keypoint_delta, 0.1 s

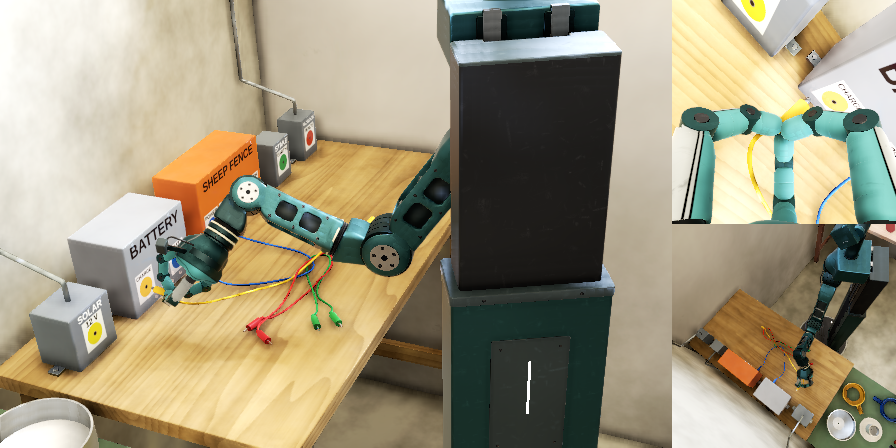R -368 901 1391, -68 72 13, 10 -8 99, 3, tips 0 -11 136, 6 3 133, -10 6 137. Base. Camera 983, -3 49 87, 100 6 0

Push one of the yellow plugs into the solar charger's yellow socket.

R465511459504502503502503494t500505496i498499499m508496494 B500500500
